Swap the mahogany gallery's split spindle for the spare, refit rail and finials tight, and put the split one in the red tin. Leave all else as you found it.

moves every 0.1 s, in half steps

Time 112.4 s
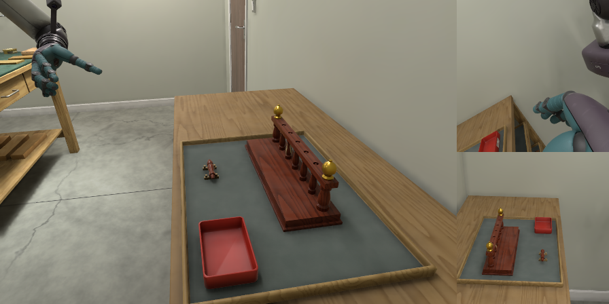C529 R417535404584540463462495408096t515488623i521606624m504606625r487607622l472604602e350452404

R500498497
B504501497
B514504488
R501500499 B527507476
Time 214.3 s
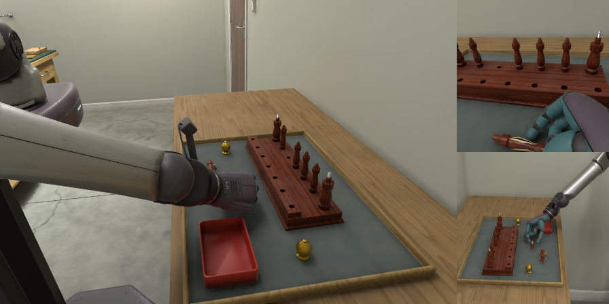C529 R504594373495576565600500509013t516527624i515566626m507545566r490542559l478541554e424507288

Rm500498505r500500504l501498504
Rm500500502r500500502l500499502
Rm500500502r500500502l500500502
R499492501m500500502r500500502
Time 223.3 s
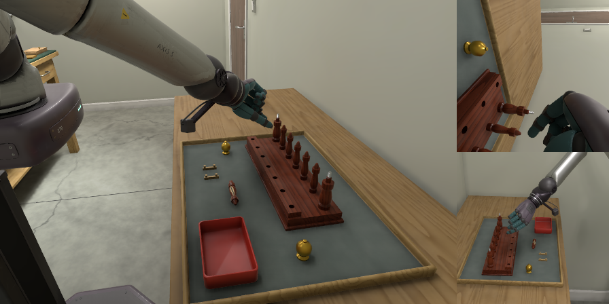C529 R523564405575564516482496598015t515526624i515568626m507544574r490541565l479540559e449483308

Rr500499501e499500499
hold
hold
hold
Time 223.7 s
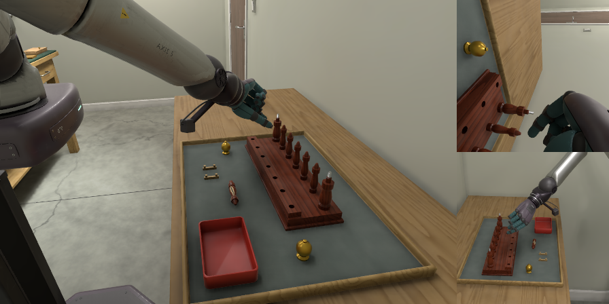C529 R523564404575564516482496598015t515526624i515568626m507544574r490540566l479539560e448483308

Rt500499501i500502501m500500501
Rt500491502i500511502m499501512
Rt500478502i501523501m498511532
Rt500469499i505530498m497536545
Rt501472497i507525497m500557535
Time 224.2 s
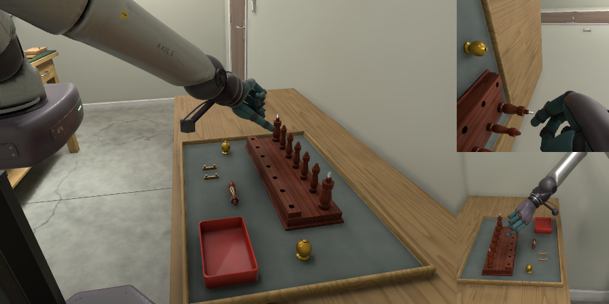C529 R523564404575564516482496598054t514505626i517591627m504556609r490540566l479539560e449483308

Ri507515497m502545516
Rm503527502
Rt500498499m501511500
hold
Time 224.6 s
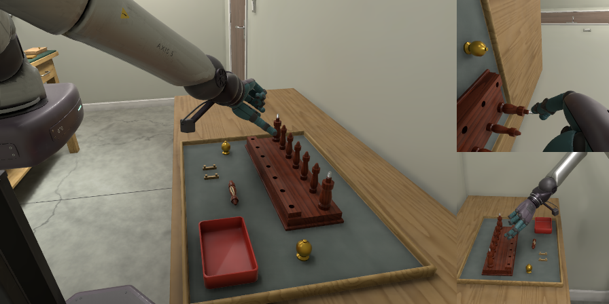C529 R523564404575564516482496598096t515488623i523603625m506605625r490540566l479539560e449483308

R499500499503502503500t500511501i500489500m500488500e497518489
R500500494506508511500t500517501m500488500e492540476
R501500490512516522500t500516501i500490500m500489500
R503502486518526534500t499513500i500490500m500488500
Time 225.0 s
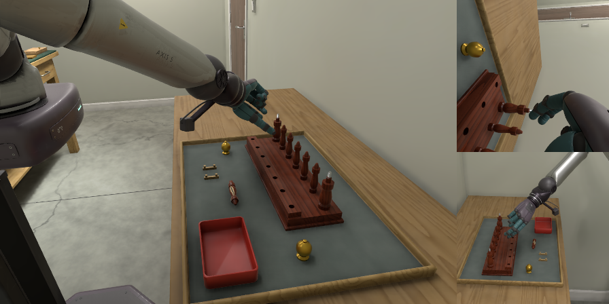C529 R523565404572568515487492599074t516504624i523592626m506594626r490540566l479539560e447488305

R504504484524536542500t499514500i500489500m500488500
R507506481528546549500t500514500i500490500m500488500
R505506483528554552500t500511500i500489500m500488500
R505506480529560550500t501500500i500499500m500498500e515392583
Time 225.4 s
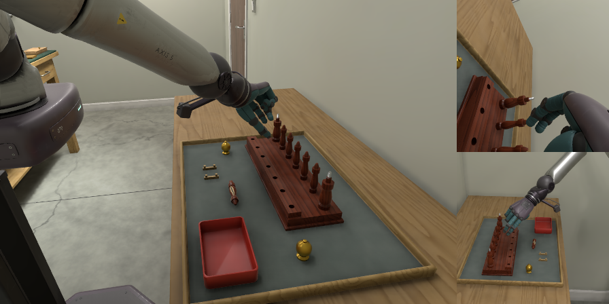C529 R523567400554583511515477596044t515519624i523578626m506578626r490540566l479539560e448480309

R505504483526566545500t500504499i500496499m500497499r500500498l500500498e517382607
R507504481524570542500t500499500r499500500l500501500e515390620
R507504481521572539500t500504499i500495499m500495499r499500500l500500499
R507504481516574538500t500501500i500496500m500496500r500500501l500500501
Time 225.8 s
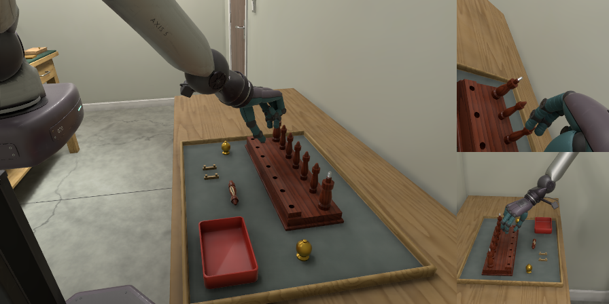C529 R523568397534594507557473578039t515521624i523574625m506575625r490540565l479539559e451462327

R507506481512576539500t500502500i500500501m500499500
R507506481508576538500t500500501i500499501m500499501
R507506481504572537500t500502500i500499500m500499500
R507508484498566534500t500499500m500501500
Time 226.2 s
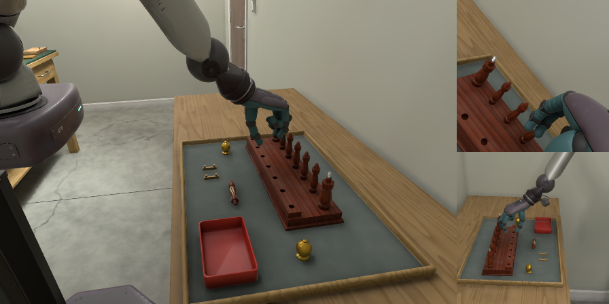C529 R524570394514599503589486543035t515522624i523572626m506572625r490540566l479539560e452449352

R505514489498552528500t500499500m500499500
R503526494498536520500
R500536494497520511500m500499500
R498538496497510506500
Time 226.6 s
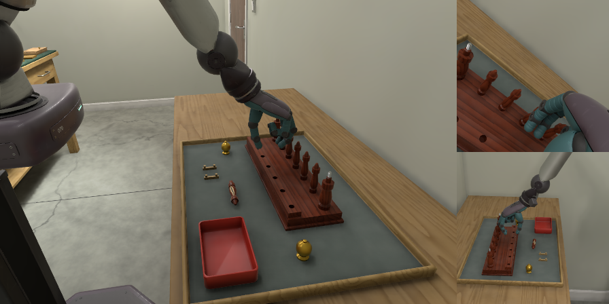C529 R525574392501600501598499519035t515522624i523572625m506572625r490540566l479539560e453447371

R497530497
hold
R496508499
hold
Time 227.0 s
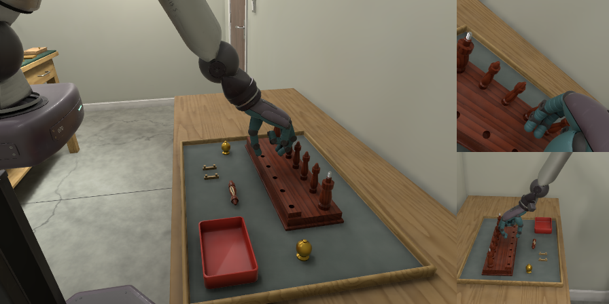C529 R524578392500600500598500517035t515522624i523572625m506572625r490540566l479539560e456450373

hold
hold
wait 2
R498498496
hold
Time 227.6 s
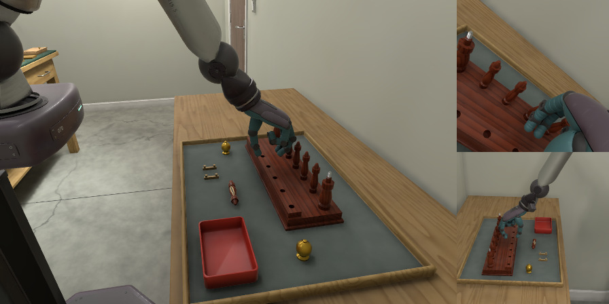C529 R524578392500600500598501518035t515522624i523572625m506572625r490540566l479539560e456450373

hold
hold
hold
R499514499t500501500
R500528497
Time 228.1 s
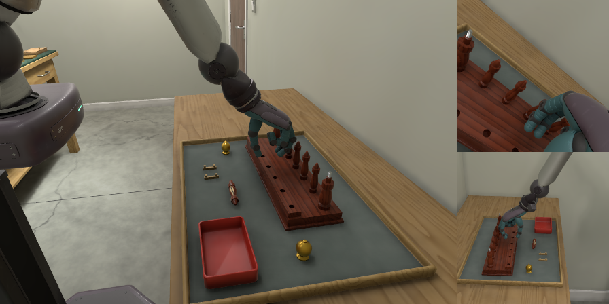C529 R524579392500600500598501518035t515522624i523572625m506572625r490540566l479539560e456450372

R500540497
R500542497501500499500
R499536499
R499530499t500505500i500495500m500495500
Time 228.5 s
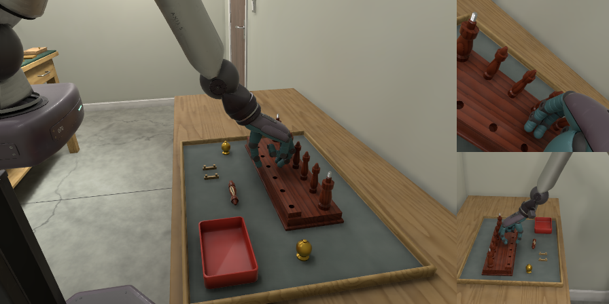C529 R525586392500600500598500518034t515523624i523571625m506572625r490540566l479539560e461455371

R499520499t500502500i500499500m500499500
Rt501510498i500496499m500496499r500500499l500500499
Rt500504500i500496500m500495500r500500501l501500500
Rt500500501m500496500
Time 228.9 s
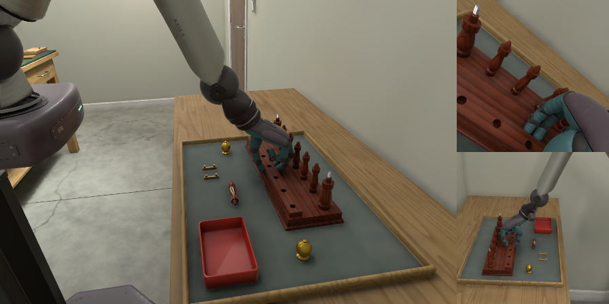C529 R525588392500600500598500518024t516528624i523567625m506567625r490540566l479539559e463457370

Rt500501500i500501500m500499500r500501500
Rt501513496i499497499m500497498r500500498l500500498
Rt502523492i499492497m500493496r500500497
Rt502522492i499490497m500490496r500500497l500500497
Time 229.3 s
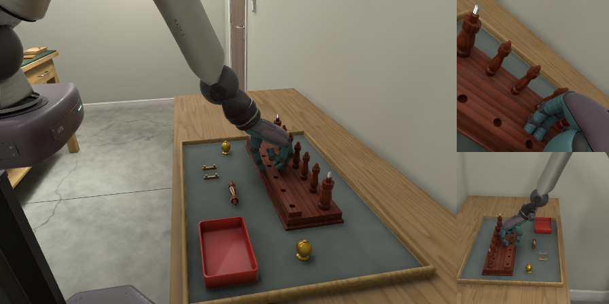C529 R525588392500600500598500518021t516531623i523567625m506567624r490540564l479539558e463457370

Rt502522493i499488497m499488496r500500497
Rt502521493r500500497l501501498
R499490499r500500497l501501498
R499476499r500500497l500500498
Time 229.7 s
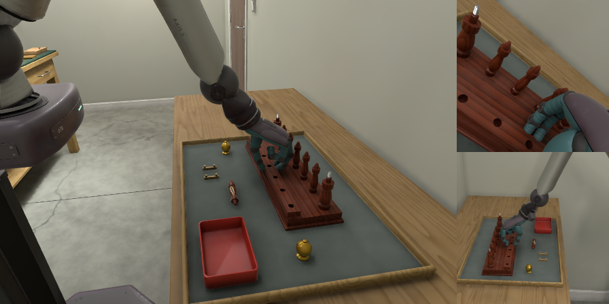C529 R525588392500600500598500518021t516531624i523566625m506566625r491540560l479540555e463457370

R499448499t502522492r500500497l500500498
R497416500
R507392501r499501498l500501498
R523384505
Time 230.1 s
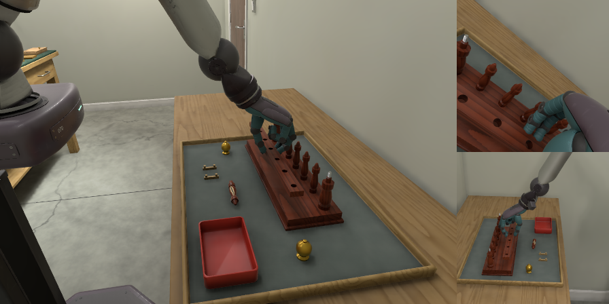C529 R525574392500600500598500518021t516531624i523566625m506566625r490540558l479541552e455449372

R550404509
R577440512r500501499l500501499
R582478515
R571502513
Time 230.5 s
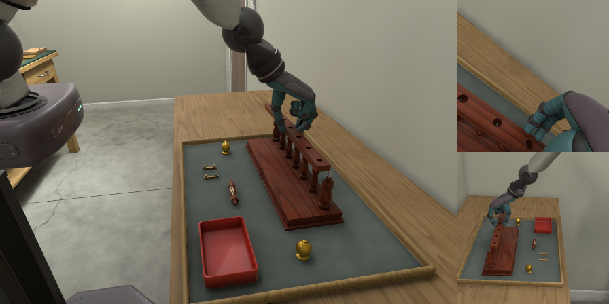C529 R538564394500600500598500518021t516531624i523566625m506566625r490541557l478542551e451446376

R545510507r500502499
hold
hold
hold
hold
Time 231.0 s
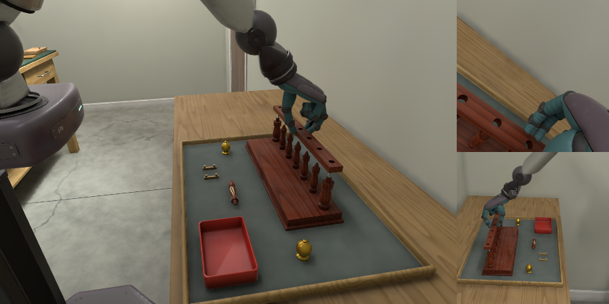C529 R542566395500600500598500518021t516531624i523566625m506566625r490543556l478542551e455449378

R497508497500498500500
R496514496
R496522496503498500500
R496524496
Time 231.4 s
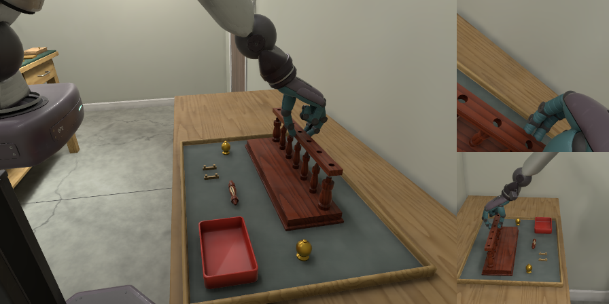C529 R542568395500600500598500519021t516531624i523566625m506566625r490543556l478542551e456450376

R497524497
R499520499
R497518500
R499516499
